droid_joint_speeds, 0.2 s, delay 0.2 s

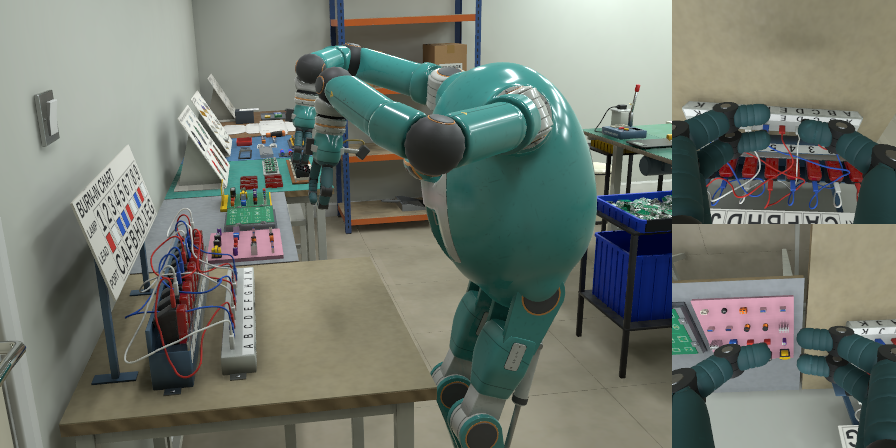R joints 98 72 -73 119 95 -84 -21, 429 -192 239, 18 1 -98, -1 100 1, 19, tips 0 -19 130, 12 18 131, -12 17 131. L joints 76 67 -46 121 88 -101 -20, 416 209 232, 17 1 -99, -2 100 1, 20, tips 0 19 129, 12 -18 131, -12 -18 131. Torso joints 480. Base. Camera 535 1513 587, -11 -95 -29, -99 13 -4

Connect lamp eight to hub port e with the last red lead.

done
